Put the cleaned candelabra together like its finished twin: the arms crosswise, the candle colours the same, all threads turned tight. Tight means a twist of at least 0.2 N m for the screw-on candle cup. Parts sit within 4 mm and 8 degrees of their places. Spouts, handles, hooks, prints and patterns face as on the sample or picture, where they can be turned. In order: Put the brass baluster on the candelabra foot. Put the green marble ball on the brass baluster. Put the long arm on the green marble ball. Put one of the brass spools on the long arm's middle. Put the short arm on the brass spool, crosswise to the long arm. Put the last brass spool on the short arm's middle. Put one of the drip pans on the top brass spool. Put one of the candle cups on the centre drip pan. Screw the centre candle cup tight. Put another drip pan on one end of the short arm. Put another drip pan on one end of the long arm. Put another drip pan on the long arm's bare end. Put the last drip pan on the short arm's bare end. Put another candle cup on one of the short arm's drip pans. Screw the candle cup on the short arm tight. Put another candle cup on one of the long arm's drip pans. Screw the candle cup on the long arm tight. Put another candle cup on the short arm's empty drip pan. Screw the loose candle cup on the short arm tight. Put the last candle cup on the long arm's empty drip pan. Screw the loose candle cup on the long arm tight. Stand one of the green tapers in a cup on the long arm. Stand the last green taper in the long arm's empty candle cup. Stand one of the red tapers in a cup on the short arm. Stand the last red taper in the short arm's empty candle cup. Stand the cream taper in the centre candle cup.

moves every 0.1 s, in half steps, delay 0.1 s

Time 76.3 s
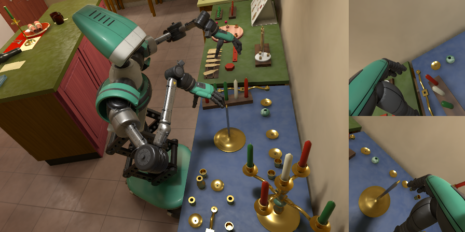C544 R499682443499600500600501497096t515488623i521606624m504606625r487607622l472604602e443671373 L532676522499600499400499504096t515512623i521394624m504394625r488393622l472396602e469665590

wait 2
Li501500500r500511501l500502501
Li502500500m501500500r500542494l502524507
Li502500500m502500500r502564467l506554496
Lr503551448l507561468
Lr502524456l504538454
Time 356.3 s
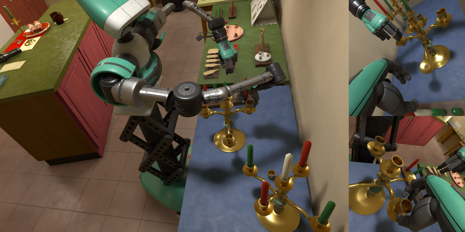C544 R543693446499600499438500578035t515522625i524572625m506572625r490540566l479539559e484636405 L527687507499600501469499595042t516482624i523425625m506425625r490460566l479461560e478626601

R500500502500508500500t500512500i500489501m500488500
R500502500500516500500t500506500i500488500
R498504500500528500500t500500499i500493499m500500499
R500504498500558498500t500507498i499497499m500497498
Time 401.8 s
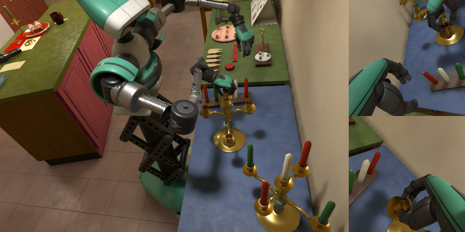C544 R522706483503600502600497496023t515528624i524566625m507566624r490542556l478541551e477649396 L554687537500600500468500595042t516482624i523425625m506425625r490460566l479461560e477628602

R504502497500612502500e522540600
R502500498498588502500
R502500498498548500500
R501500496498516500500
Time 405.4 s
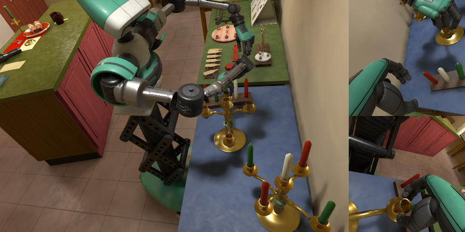C544 R522705483502600501425501566036t515521624i524572625m506572625r490541566l479539560e485644411 L554687537499600500468500595042t516482624i523425625m506425625r490460566l479461560e477628602

hold
R498500498
hold
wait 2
R500500500500504500500t500506500i500494500m500495500
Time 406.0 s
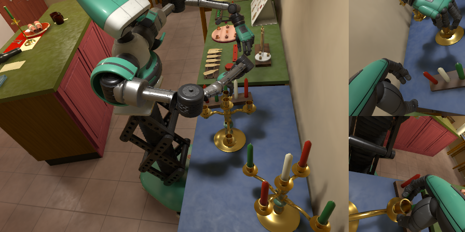C544 R522705483502600501425501566036t515521624i524572625m506572625r490541566l479539560e484644411 L554687537499600500468500595042t516482624i523425625m506425625r490460566l479461560e477628602

R500500500500510500500t500511500i500488500m500489500
R500500498500516500500t500512500m500489500
R500502498500526500500t500502499i500501499m500501499
R500504498500556500500t501507497i499501498m500501498r500500498l500500498
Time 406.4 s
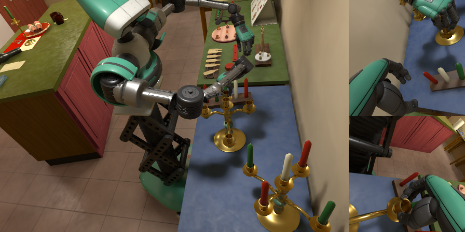C544 R522705483502600501430501572024t514526625i524564626m507565626r490541566l479539560e484644409 L554687537499600500468500595042t516482624i523425625m506425625r490460566l479461560e477628602

R500502498502588502500t502512496i498498498m499497497r500500497e470494422
R500500498502606502500i499496499l501500497
R498498498504606501500t502512498i499493499m500494499r500500497
R498498500504596499500m500493498r500500497l501500497
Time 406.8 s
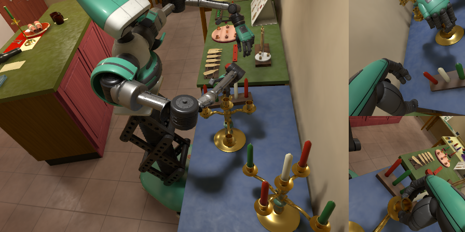C544 R522706483502600500482500598024t515528623i523567625m506567624r490541563l479539557e479643396 L554687537499600500468500595042t516482624i523425625m506425625r490460566l479461560e477628602

R498500502502586500500e483458464
R500500500502580502500r500500497l500500498e490466479
R500500498502578502500m500494498l500500498
R500502498502578502500
